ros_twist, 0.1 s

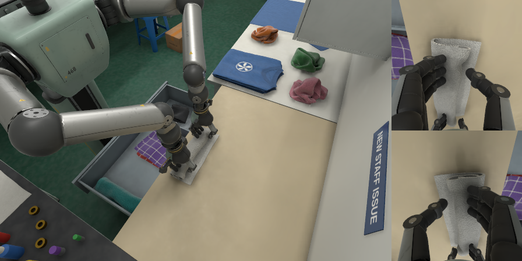R 580 -72 827, 13 3 -99, -99 1 -13, 34, tips 0 -26 145, 23 27 146, 0 26 146, -23 27 146. L 578 111 826, 12 -2 -99, 99 0 12, 35, tips 0 26 145, 23 -27 147, 0 -27 146, -23 -27 146. Base. Camera 832 -359 1592, -32 49 -81, 87 49 -4

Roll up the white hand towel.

right_twist: {linear: {x: 0.000, y: 0.000, z: 0.000}, angular: {x: 0.00, y: 0.00, z: 0.00}}
right_gripper: {position: 0.033}
right_thumb: {thumb_x: 0.000, thumb_y: 0.000, thumb_z: 0.000}
right_index: {index_x: 0.000, index_y: -0.010, index_z: 0.010}
right_middle: {middle_x: 0.000, middle_y: -0.013, middle_z: 0.001}
right_ring: {ring_x: 0.000, ring_y: -0.017, ring_z: 0.007}
left_twist: {linear: {x: 0.000, y: 0.000, z: 0.000}, angular: {x: 0.00, y: 0.00, z: 0.00}}
left_gripper: {position: 0.033}
left_thumb: {thumb_x: 0.000, thumb_y: 0.000, thumb_z: 0.000}
left_index: {index_x: 0.000, index_y: 0.014, index_z: 0.001}
left_middle: {middle_x: 0.000, middle_y: 0.009, middle_z: 0.000}
left_ring: {ring_x: 0.000, ring_y: 0.009, ring_z: 0.010}
cmd_vel: {linear: {x: 0.000, y: 0.000}, angular: {z: 0.00}}
